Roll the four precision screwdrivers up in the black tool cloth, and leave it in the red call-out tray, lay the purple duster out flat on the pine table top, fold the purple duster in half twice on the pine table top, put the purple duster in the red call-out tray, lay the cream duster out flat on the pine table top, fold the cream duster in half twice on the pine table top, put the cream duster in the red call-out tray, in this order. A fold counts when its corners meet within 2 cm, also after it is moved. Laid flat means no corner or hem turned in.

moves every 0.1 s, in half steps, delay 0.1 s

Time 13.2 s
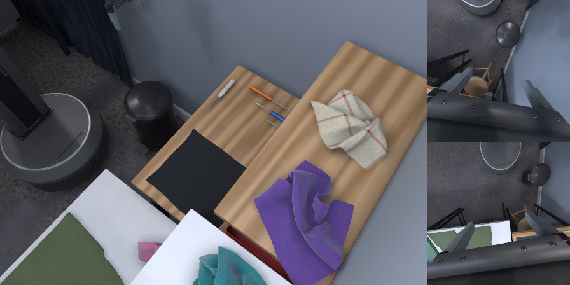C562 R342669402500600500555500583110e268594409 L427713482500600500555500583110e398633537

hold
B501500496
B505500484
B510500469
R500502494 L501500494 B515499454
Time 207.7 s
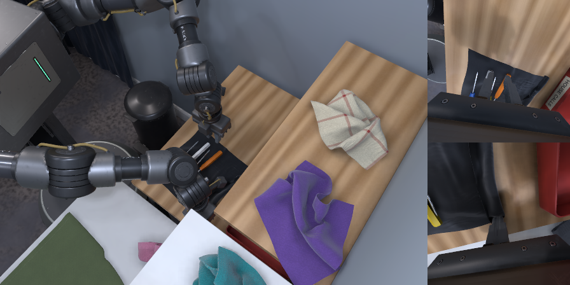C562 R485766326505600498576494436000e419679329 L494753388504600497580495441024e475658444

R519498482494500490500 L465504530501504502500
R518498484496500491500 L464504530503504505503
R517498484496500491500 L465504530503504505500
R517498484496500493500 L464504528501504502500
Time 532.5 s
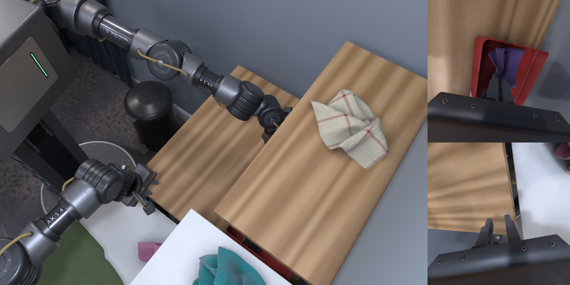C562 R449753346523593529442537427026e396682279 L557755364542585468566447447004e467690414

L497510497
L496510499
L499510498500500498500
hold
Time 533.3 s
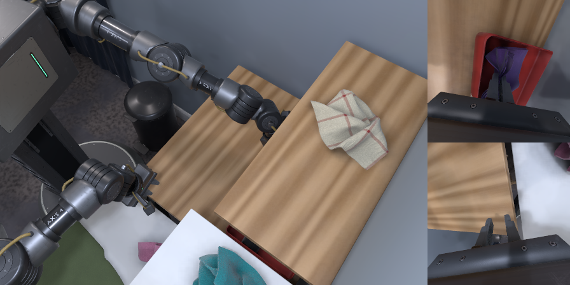C562 R449753346523593529442537427026e396682279 L556758363543584467566446448004e467692414

L489496510506500510500e492510490
L490496506e492508490
Le494508492
L498498501
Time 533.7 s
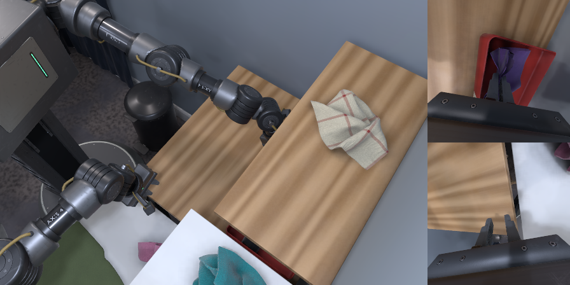C562 R449753346523593529442537427026e396682279 L555757365539587469568450446004e466693412

L500500502
hold
L500500502501500502500
hold
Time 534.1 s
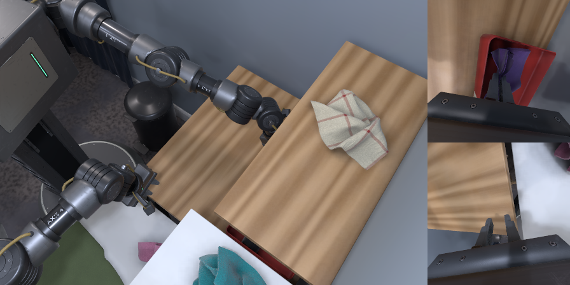C562 R449753346523593529442537427026e396682279 L555758365539587469568450446004e466693412

hold
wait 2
L500498500500500500510
L498498501500500500505
hold
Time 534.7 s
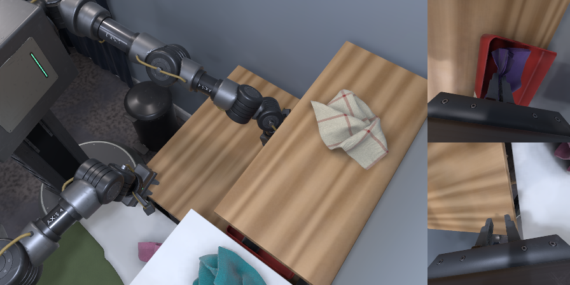C562 R449753346523593529442537427026e396682279 L555757365539587469569451446004e466692413

hold
hold
hold
hold
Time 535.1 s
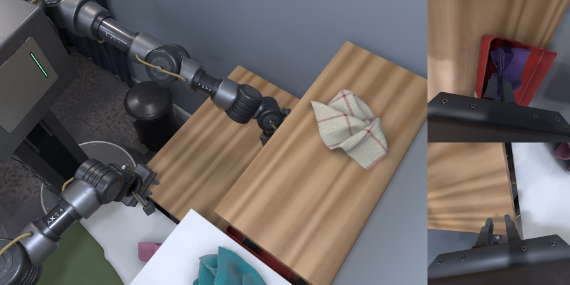C562 R449753346523593529442537427026e396682279 L555757365538587469569451446009e466692413

hold
L498498501500500500505e503490503
L498496501500500500503e508480508
L497494503e508480508
L495494503501500502500e506482508
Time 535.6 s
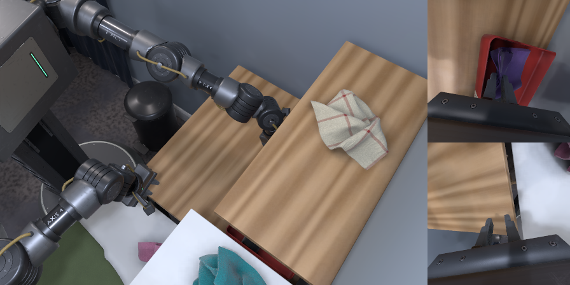C562 R449753346523593529442537427026e396682279 L554757365538587469569451446012e467689414

L495492505e506482508
L492490506
L492492506
L492488506502500500503
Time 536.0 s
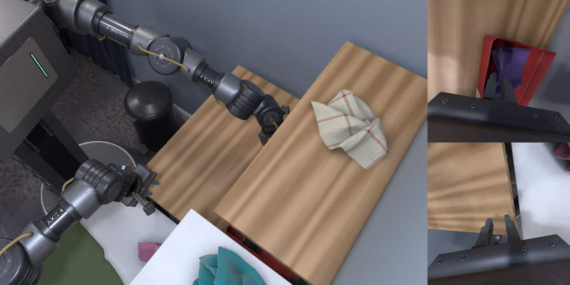C562 R449753346523593529442537427026e396682279 L553755366538588470569452446012e469685416

L492488506
L491488504501500502500
L492486506
L492484508501500502500
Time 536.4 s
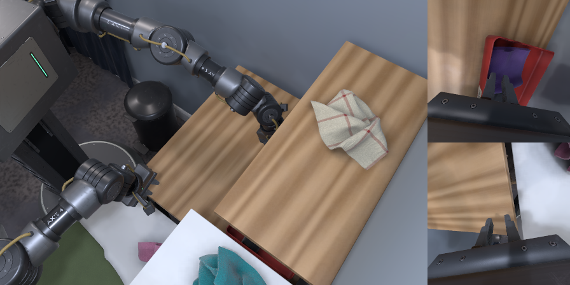C562 R449753346523593529442537427026e396682279 L551753367537588471570453446015e471680419

L492482508
L490482508501500502500
L490480508
L490478508501500502503
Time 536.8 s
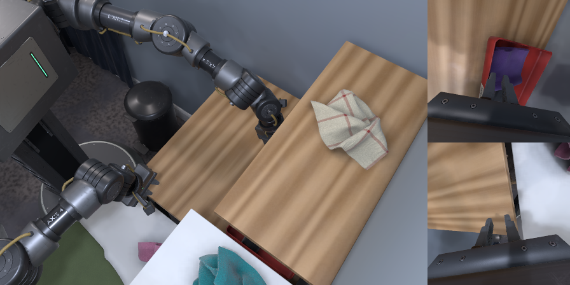C562 R449753346523593529442537427026e396682279 L550749369536589472570454445015e472675423

L489474510
L489472512500500500505
L489470512
L489472512
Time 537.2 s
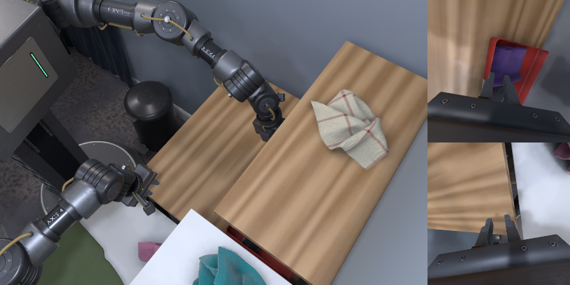C562 R449753346523593529442537427026e396682279 L548744371536589472570455445020e474669429

L492480506
hold
hold
hold
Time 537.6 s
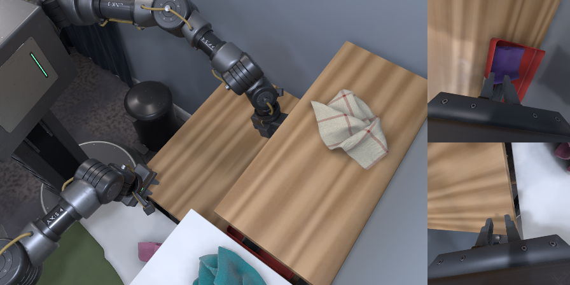C562 R449753346523593529442537427026e396682279 L547741372536589472570455445020e474666431

hold
L500502500505514495500
L500502500512528493500
L500502500515536491500e499506496
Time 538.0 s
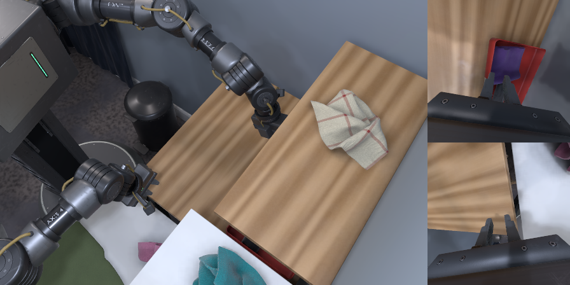C562 R449753346523593529442537427026e396682279 L547741372536589472566455440020e474666431

L501502502515536489503
L503504505513536489500
L501500502513538491500e500506498
L500502502515536491500
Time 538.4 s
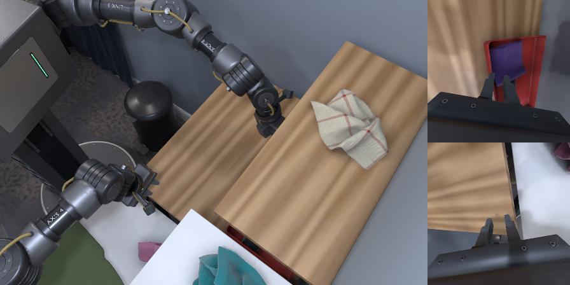C562 R449753346523593529442537427026e396682279 L547742372535590472545458421023e474666430

L500502500515536489500
L502502500515536489500e499504496
L501502502515536489500
L501504502515536491500e500508494
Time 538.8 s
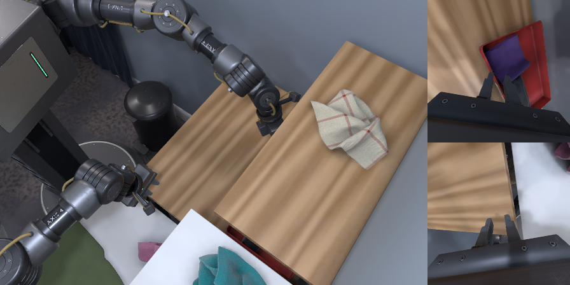C562 R449753346523593529442537427026e396682279 L547743372534590473517466407023e474668429

L501502502513536491503
L500502502513536491500e500508498
L500502502515536489500
L500502500515536489500
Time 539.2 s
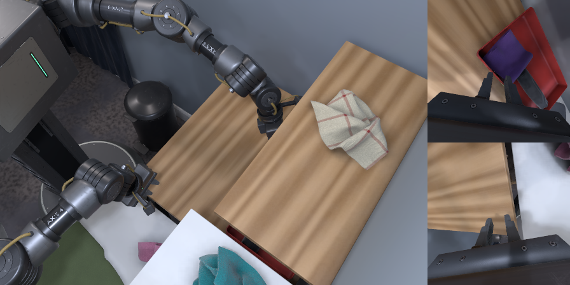C562 R449753346523593529442537427026e396682279 L547743373533591473490475404026e474669428

L502502500515536489500e500504494
L500502502515536491500
L501504502515536491500e501508494
L501502502513536489500
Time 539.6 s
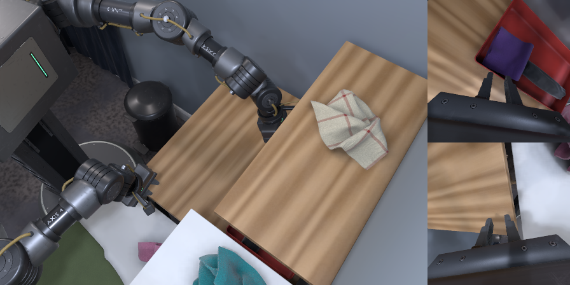C562 R449753346523593529442537427026e396682279 L547744373532591474467485407026e473669427

L501502502513536489503e499508498
L501500502515536491500
L500504502515534491500
L500502500508522494500
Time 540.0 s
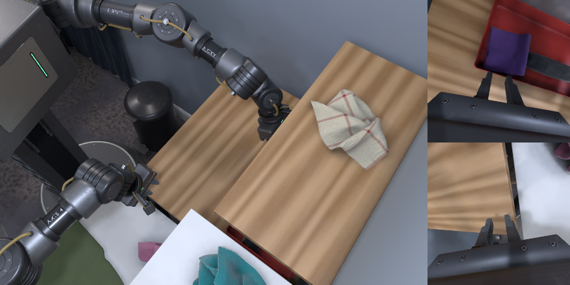C562 R449753346523593529442537427026e396682279 L548744374532591475444497417029e473671425

hold
hold
hold
hold
hold
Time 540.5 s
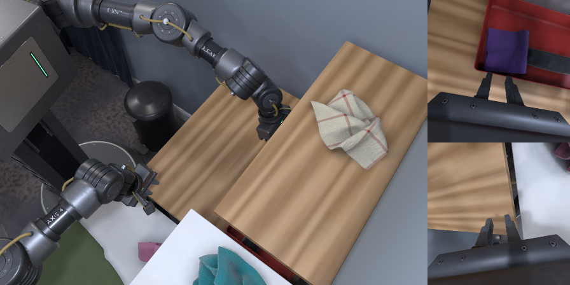C562 R449753346523593529442537427026e396682279 L548744373532591475438500421029e473670426

hold
L481482520499502498500e518478560
L460460537495506495500e530454619
L450442549494506492500
L448442551494508492500
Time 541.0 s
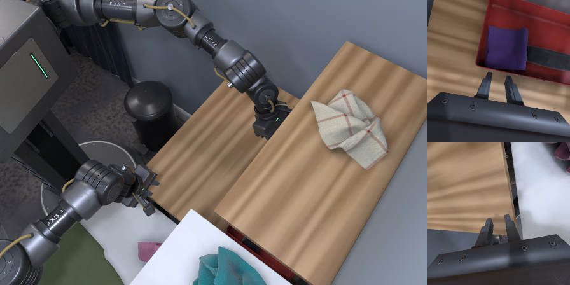C562 R449753346522593529442537427026e396682279 L544741377533591473437500422029e476666437

L449444545494508492500
L457446539494508492500
L467446531492508492500
L478442523490508491500
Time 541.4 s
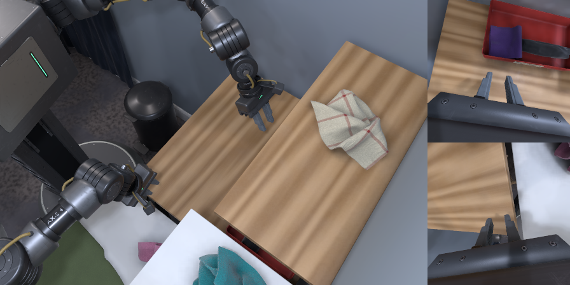C562 R449753346522593529442537427026e396682279 L534728387538586467433501426029e477656464

L485440517490510491500
L489444510490510491500
L495464505
L498484501
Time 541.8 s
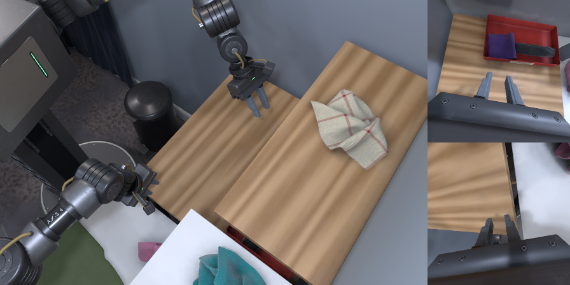C562 R449753346523593529442537427026e396682279 L531717390541581458428500430029e475652474

hold
hold
hold
R500496500 L500498500
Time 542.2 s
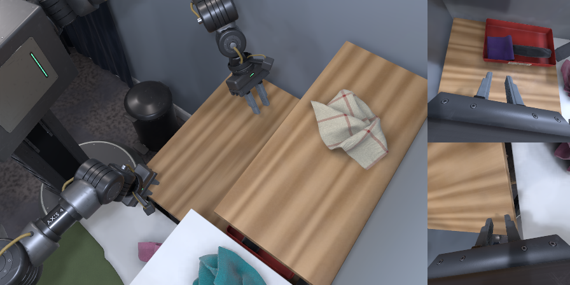C562 R449753346522593529442537427026e396682279 L531716390541581458428500431029e475652474

R500488500e500488500 L500490500e500486500
R500476500e500474500 L500476500e500472500
R500462500e500462500 L498460500e500460500
R498452500e500454500 L498450500e498454500
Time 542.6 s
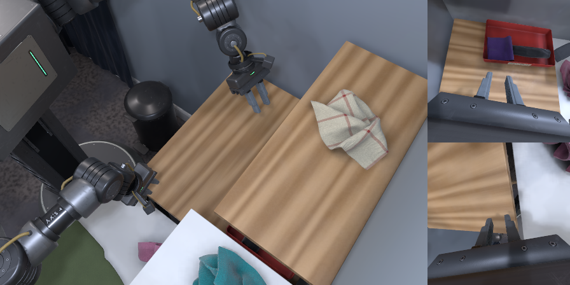C562 R449750346523593529442537427026e396679279 L531714390541581458428500431029e475649474

R498440500e500446500 L498440500e498448500
R498444500e500448500 L500444500e498450500
R500454500e500454500 L500454500e500454500
R500456500e500456500 L500456500e500456500
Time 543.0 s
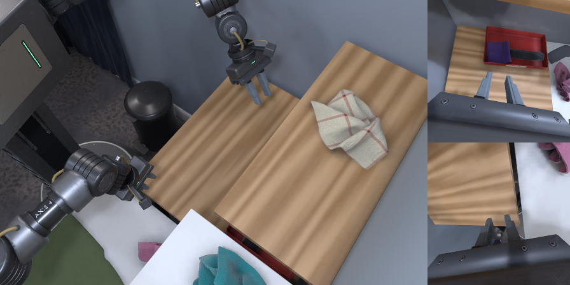C562 R449738346522593529442537427026e396667279 L531701390541581458428500431029e474637473

R502458500e500458500 L500458500e500458500
R500458500e500458500 L500458500e500458500
R500458500e500456500 L500458502e500458500
R500458500e500458500 L500460500e500458500
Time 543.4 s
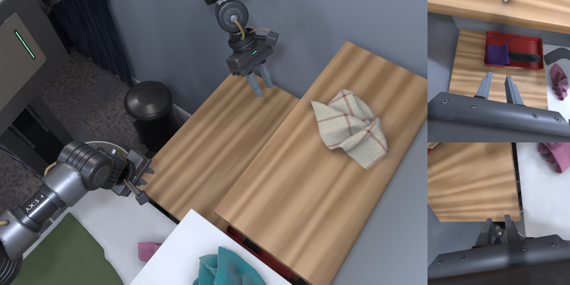C562 R449731346522593529442537427026e396661279 L531694390541581458428500431029e474630473

R500458500e500458500 L500458500e500458500
R500458500e500460500 L500458500e500458500
R500460500e500460500 L500458500e500458502
R498458500e500458500 L500458500e500458500
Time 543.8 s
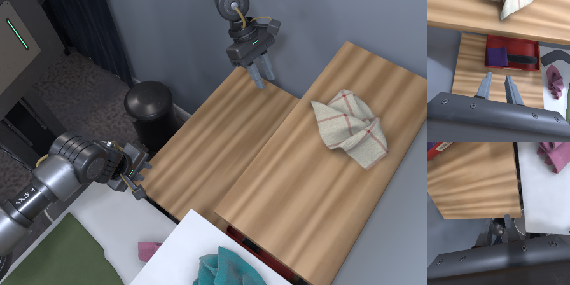C562 R449721346523593529442537427026e396650279 L531684390541581458428500431029e474620473

R498458500e500458500 L498458500e500458500
R500464500e500462500 L498464500e502462500
R500478500e500472500 L500476500e502472500
Le502486500
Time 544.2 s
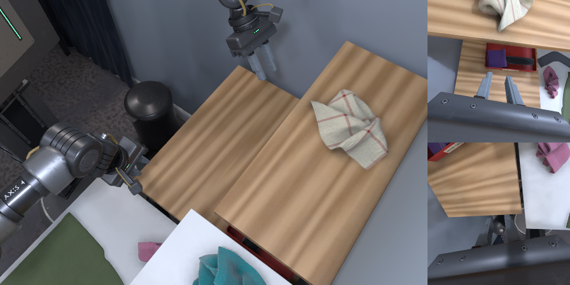C562 R449713346523593529442537427026e396642279 L531676390541581458428500431029e475612473

hold
hold
hold
hold
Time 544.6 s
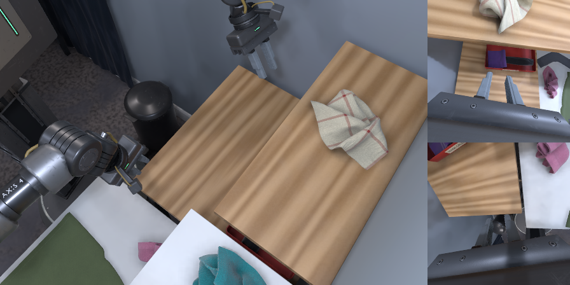C562 R449713346522593529442537427026e396642279 L531676390541581458428500431029e475612473

L515480491493504494500
L532464481488508489500
L543458478485510486500
L541464475485510486500
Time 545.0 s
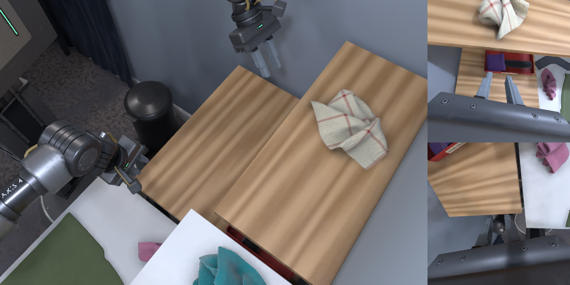C562 R449713346523593529442537427026e396642279 L535671387543577452426500433029e475612474

R500498500 L542476471488506489500
L541490469490504491500
L541502467491504494500
L541508467491504494500
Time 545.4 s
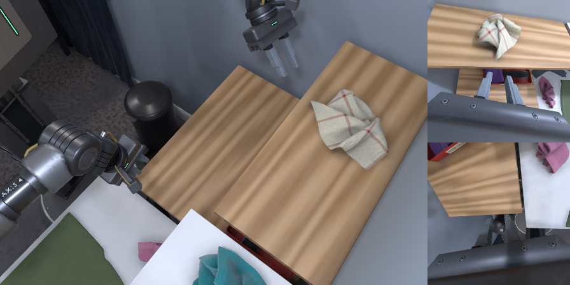C562 R449712346523593529442537427026e396642279 L543668382546569444423500437029e476615470

L541510467491502494500
L538510471493502494500
L525504482495502495500
L508500492
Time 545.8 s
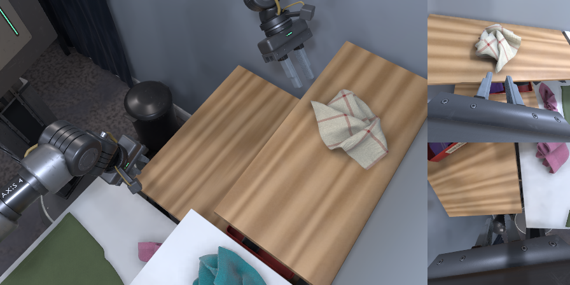C562 R449712346523593529442537427026e396642279 L552670375547565440421500438029e478620464

hold
hold
hold
L509512488
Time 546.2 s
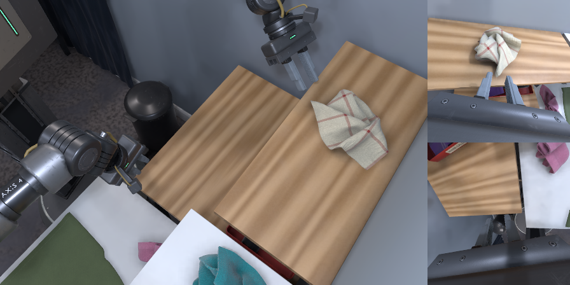C562 R449712346523593529442537427026e396642279 L552670375547564439421500439029e478620464

L519522474
L522528469
L521524472
L516522479
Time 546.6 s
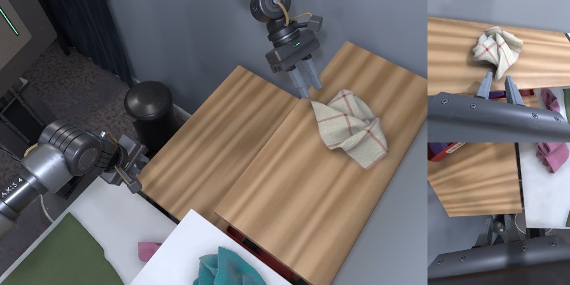C562 R449713346523593529442537427026e396642279 L556674370547564439421500439029e478624456

L510516486
L506512493
L506512493
L506512493
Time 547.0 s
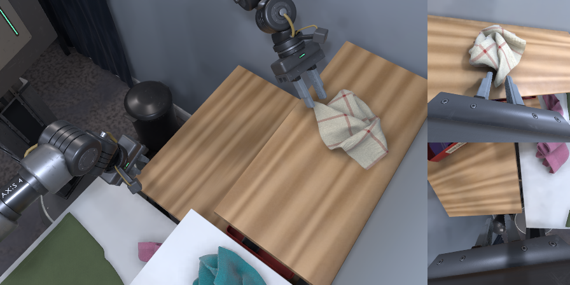C562 R449712346523593529442537427026e396642279 L558677368547564440421500439029e478626452

L503512495
hold
L500502500
L500500500
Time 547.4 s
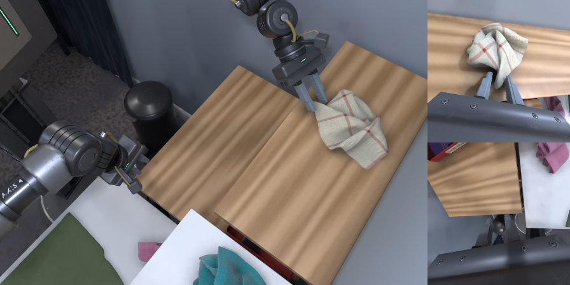C562 R449712346523593529442537427026e396642279 L559679367547564440421500439029e479627451

hold
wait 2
L500500500500500502494
hold
hold
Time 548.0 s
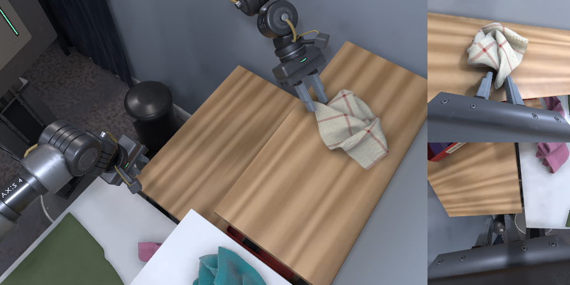C562 R449712346523593529442537427026e396642279 L559679367547564439421500439023e479627450

L500500500500500500494
hold
L498500500500500500494
hold
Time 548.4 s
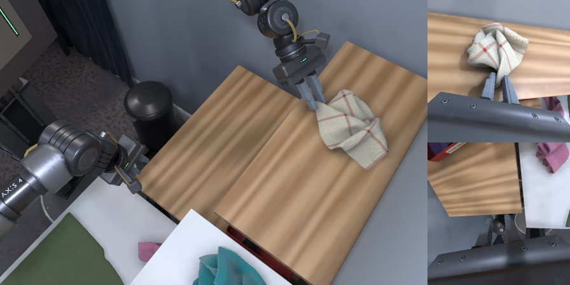C562 R449712346523593529442537427026e396642279 L559679367547564439421500438011e479627450

L500500500500500500497
L500500500
L500500500500500500497
hold
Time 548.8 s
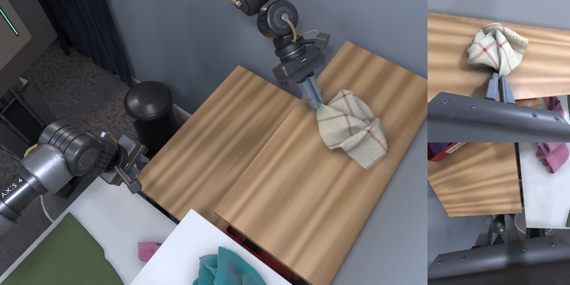C562 R449712346523593529442537427026e396642279 L559679367547564439421500439003e479627450

hold
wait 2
L496482501502498500504
L491466502504496501500
L489454503
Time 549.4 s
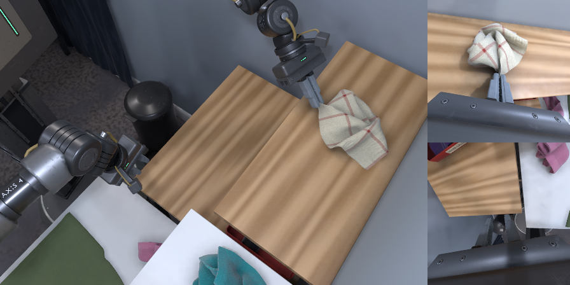C562 R449712346522593529442537427026e396642279 L558676367548565441422500437003e478625450

L487456503503498503500
L488454505503496503500
R500502500500498500500 L486450505503496503500
L482444506503496503500
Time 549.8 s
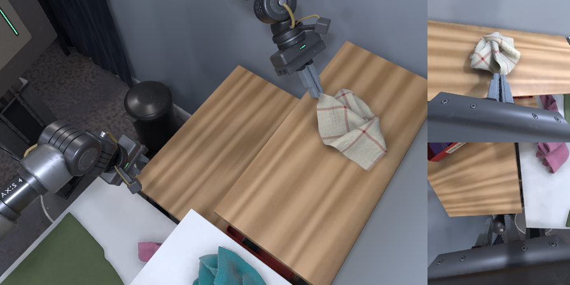C562 R449713346522593529442537427026e396642279 L555667368548567443424500436003e477618451

L476436506503494503500
R500500500500500498500 L471430507503492503500
L469426509503492503500e483444504
L471426509503492503500e479440501
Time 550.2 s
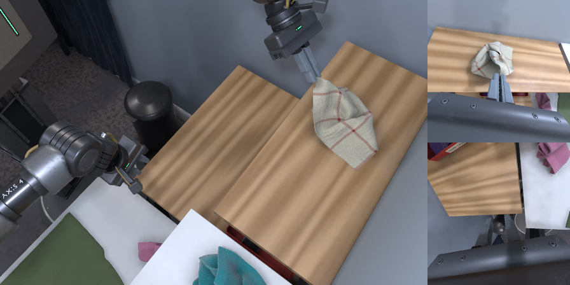C562 R449713346523593529443537427026e395642279 L550653370549569447427500432003e474608452

R501498502500498498503 L471426509503492503500
R505500503499492489500 L471430509505494505500
R509500504499484481505 L468430511505494505500
R509500504498480477500 L467432510503492503500
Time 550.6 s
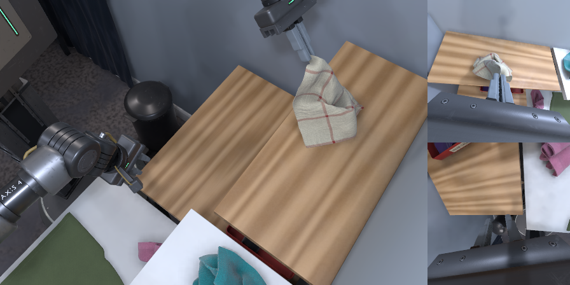C562 R450713347527591530450540423031e394643278 L544639372550572451430500429003e470597452

R511498505496480474500 L463436509503492503500
R511498507496480474500 L463438509503492503500
R511500507496478474504 L462440511503492505500
R511500507496478476500 L464442512503492505500
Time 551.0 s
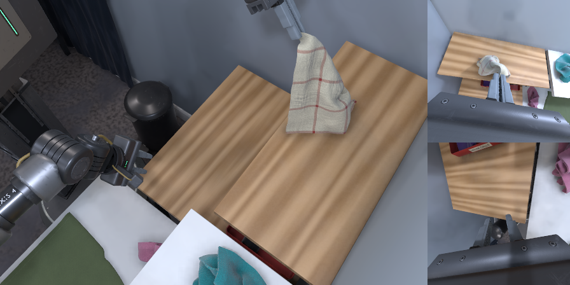C562 R452713348537587532467545417035e392645276 L538627373551574455434500425003e466591452

R511500505496480476500 L462444511505494505500
R511500505496480474500 L462448511505494503500
R511500505498480475505 L460454512503492503500
R511498505498478475500 L457470514505494505500
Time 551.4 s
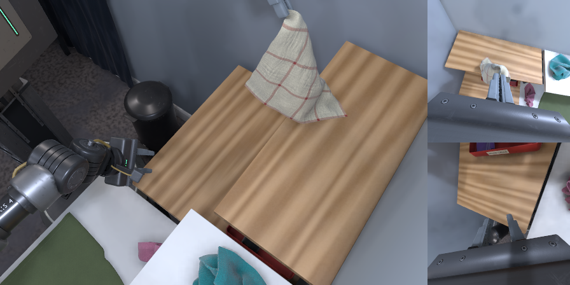C562 R455713349547581536488546412040e389649273 L530616376551576460437501422003e461583451

R513498507496478474500 L454486517506498508500e479472511
R513498507496480474500 L454500517506500508500e479474519
R511500507496480476504 L452506519506500508500e480476524
R511500507498480477500 L450510518506500508500e484482521
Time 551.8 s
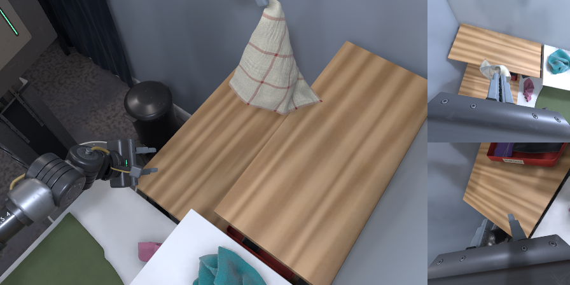C562 R457713350555572542511544411044e383656270 L519614379547580464439501421003e455576454

R513500505498480475500 L452510517506500508500e482480520
R513500505496480474500 L453512515506500510500e481478518
R511500507496478474505 L457518514506500510500e482480516
R511500507496478474500 L464528513506500510500
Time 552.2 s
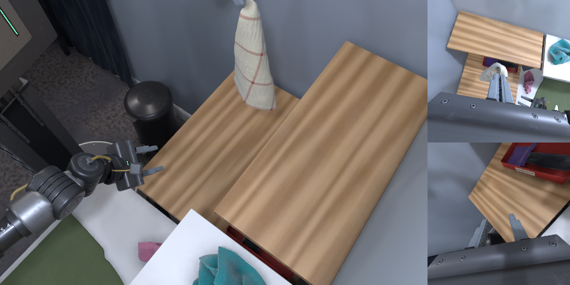C562 R460713352560563549532538413049e379661269 L510617382543584467439500421003e452572458

R511500505498480475500 L470538511508500510500
R513498505498480475500 L478546507508500510500
R513500505496480476504 L481552503508500508500
R511500507496478476500 L481554503506500508500
